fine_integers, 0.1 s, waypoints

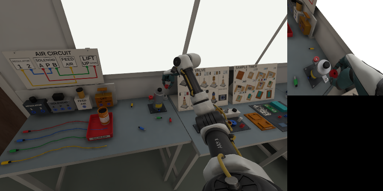R 544 -536 206, 0 1 -100, 99 11 0, 12, tips 15 27 124, 16 64 125, 6 45 63, -10 42 56, -22 42 51. Base. Head -33 35. Camera 96 -53 624, 65 -44 -62, -54 -84 3
54356,-53588,20639,-20954,-23285,-120,1205,1534,2740,12423,1609,6431,12521,642,4460,6312,-1035,4203,5629,-2198,4220,5079,0,0,0,-5743,6130

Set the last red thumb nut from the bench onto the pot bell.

54921,-55333,16060,-21601,-22863,-40,0,1728,4730,11832,1804,4693,11923,639,4362,6437,-1056,4223,5621,-2131,4129,5124,15,10,2,-5628,6023
